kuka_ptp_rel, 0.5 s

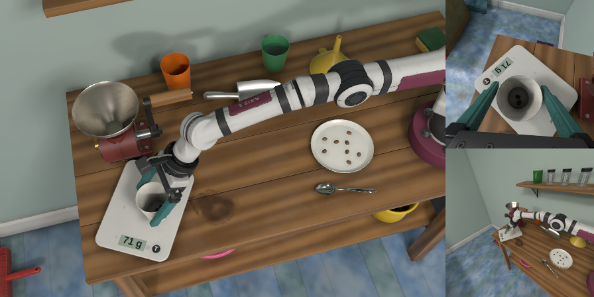R joints 45 79 27 -160 -48 -1, 516 -491 73, 45 -33 -83, -59 -81 0, 80. Camera 779 -99 1040, -41 -29 -87, -52 86 -4

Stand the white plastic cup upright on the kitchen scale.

PTP_REL {A1 0.14, A2 -6.73, A3 9.70, A4 -0.36, A5 3.45, A6 -1.84}
